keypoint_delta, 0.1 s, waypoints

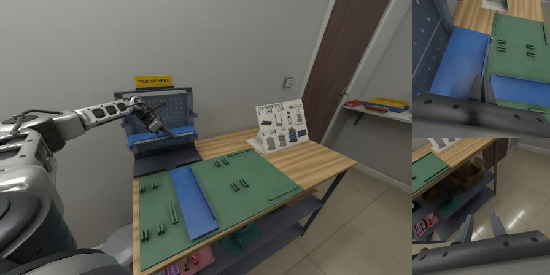R 525 392 -27, 13 67 73, 99 0 -17, 35. L -170 325 589, 56 79 26, 37 5 -93, 4. Base. Head 35 30. Camera 517, 0 50 87, 100 0 0

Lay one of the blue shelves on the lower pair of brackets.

R500500500 L499506501498499504502500495 B500500500 E499500
